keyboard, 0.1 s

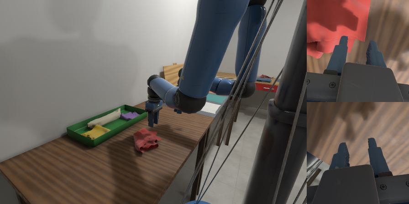R 163 353 899, -12 98 -17, -22 15 96, 35. L 16 383 783, 0 100 0, 54 0 84, 35. Base. Camera 456, 1 32 95, 100 -4 0

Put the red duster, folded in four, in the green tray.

L> d1 f3 w1
